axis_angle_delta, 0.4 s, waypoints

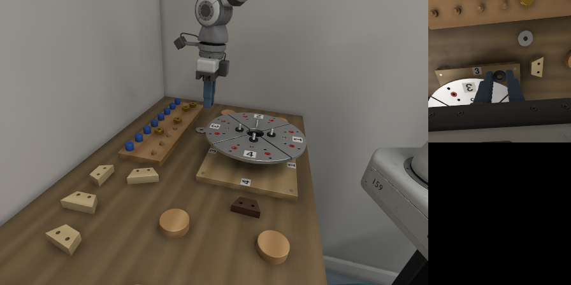R 518 -313 135, 1 0 -100, -33 -94 0, 21. Base. Camera 575 338 388, -10 -86 -51, -99 9 6

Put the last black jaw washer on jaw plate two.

position: -8.5 4.8 1.2; rotation: 0.51 0.85 0.13 0.4; gripper: 0.0
base: 0.0 0.0 0.0
